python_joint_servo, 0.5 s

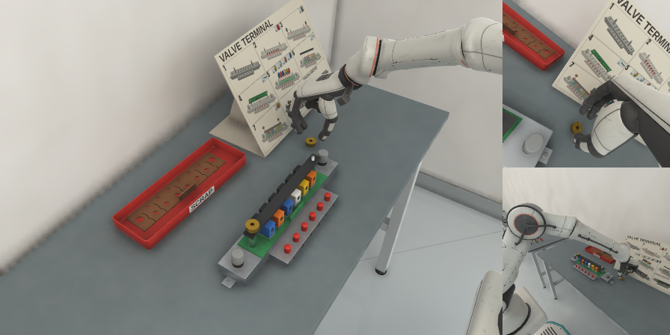R joints 32 31 92 26 33 -62, 686 -304 875, 0 -1 -100, 100 -9 0, 42, tips 21 35 176, 34 98 178, 9 98 178, -14 57 94, -30 55 84. Torso joints 449. Base. Camera 306 631 1695, 38 -61 -69, -86 -51 -1
arm.servo_j([0.564, 0.533, 1.602, 0.455, 0.569, -1.078])
arm.gripper.move(0.042)
arm.move_thumb(0.021, 0.035, 0.176)
arm.move_index(0.034, 0.098, 0.178)
arm.move_middle(0.009, 0.098, 0.178)
arm.move_ring(-0.014, 0.057, 0.094)
arm.move_little(-0.030, 0.055, 0.084)
torso.move(0.449)
base.move(0.000, 0.000, 0.000)

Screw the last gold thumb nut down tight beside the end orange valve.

arm.servo_j([0.573, 0.549, 1.605, 0.523, 0.573, -1.169])
arm.move_thumb(0.021, 0.034, 0.176)
arm.move_index(0.033, 0.098, 0.178)
